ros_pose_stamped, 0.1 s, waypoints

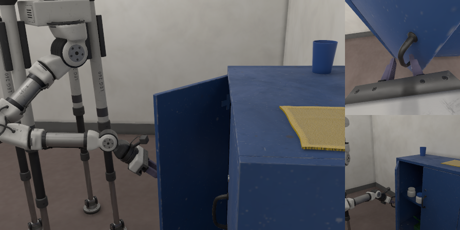R 570 147 560, 43 64 -63, 83 -56 -1, 36. Camera 1431 -447 1171, -75 57 -35, 61 79 -3
pose: {position: {x: 0.5699, y: 0.1474, z: 0.5597}, orientation: {x: -0.800, y: -0.421, z: -0.376, w: 0.205}}
gripper: {position: 0.0360}

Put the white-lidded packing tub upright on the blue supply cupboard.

pose: {position: {x: 0.5612, y: 0.1036, z: 0.5897}, orientation: {x: -0.773, y: -0.410, z: -0.427, w: 0.228}}
